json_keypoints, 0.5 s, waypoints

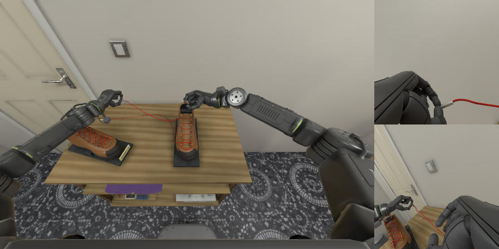R 551 11 333, -31 85 -43, 94 35 0, 6, tips 14 26 91, 15 53 92, 6 37 62, -8 34 56, -18 33 50. L 667 326 268, 65 -26 -71, -67 24 -71, 0, tips 15 -32 90, 16 -43 92, 6 -37 56, -8 -35 50, -18 -34 46. Base. Head 0 50. Camera 132 2 715, 64 0 -77, 0 -100 0
{"right": {"points": [588.1, -91.5, 384.1, 538.6, 6.0, 333.0, 562.9, 15.0, 333.1], "thumb": [14.3, 26.5, 90.5], "index": [14.7, 53.1, 91.6], "middle": [5.7, 36.8, 61.9], "ring": [-8.2, 34.0, 55.6], "little": [-17.7, 32.5, 49.9]}, "left": {"points": [588.3, 358.1, 352.6, 660.2, 328.9, 260.5, 673.6, 324.1, 274.6], "thumb": [14.6, -31.6, 90.5], "index": [16.4, -43.3, 91.9], "middle": [5.7, -36.6, 56.2], "ring": [-8.0, -34.5, 50.3], "little": [-17.7, -33.5, 46.0]}, "base": [0.0, 0.0, 0.000], "head": [0.001, 0.874]}

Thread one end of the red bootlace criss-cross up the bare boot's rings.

{"right": {"points": [588.9, -91.5, 383.5, 538.9, 5.8, 332.5, 563.3, 14.9, 332.6], "thumb": [14.2, 26.5, 90.5], "index": [14.6, 53.1, 91.6], "middle": [5.7, 36.9, 62.0], "ring": [-8.2, 34.1, 55.0], "little": [-17.5, 32.5, 49.6]}, "left": {"points": [588.0, 216.6, 390.2, 640.5, 210.3, 282.0, 656.1, 201.5, 292.0], "thumb": [15.6, -36.1, 88.5], "index": [16.4, -39.3, 89.9], "middle": [5.6, -36.6, 56.3], "ring": [-8.1, -35.2, 49.2], "little": [-17.7, -34.0, 45.0]}, "head": [-0.001, 0.873]}
